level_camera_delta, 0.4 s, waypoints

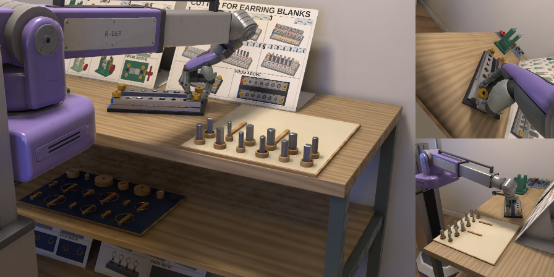R -24 572 1774, -3 100 1, -98 -3 21, 22, tips 15 28 122, 24 64 123, 6 65 123, -9 32 78, -19 32 70. Base. Camera 626, 0 37 93, 100 -1 0

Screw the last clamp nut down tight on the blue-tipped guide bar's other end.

R499500500500536500483t502518494i498492498m499491497r500499496l501500498 B500500500
